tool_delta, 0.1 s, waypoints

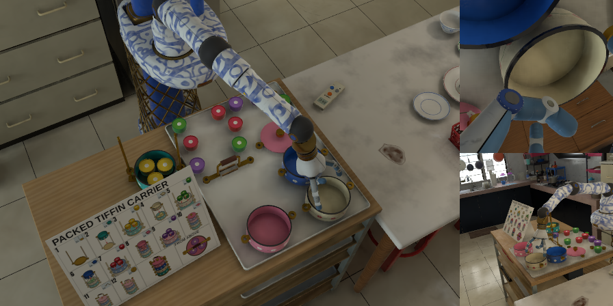R 265 1343 754, 30 93 -20, 79 -36 -50, 109, tips 0 29 102, 69 40 144, -68 40 144. Base. Camera 1419, -1 84 55, 100 1 0

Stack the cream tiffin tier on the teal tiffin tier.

R500500501500500500510t500498498i508504499m492505499 B500500500
